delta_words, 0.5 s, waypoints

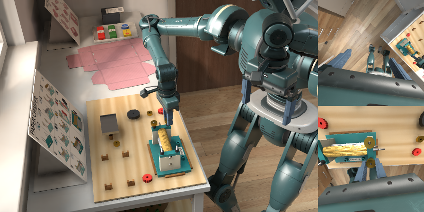R -2 935 1209, 1 100 0, -36 0 93, 24. L 239 587 789, 0 100 0, -66 0 75, 110. Base. Camera 1065, -2 58 81, 100 4 0

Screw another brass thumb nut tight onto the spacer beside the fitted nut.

R near 2 cw 64 close 11 L right 0 B500500500
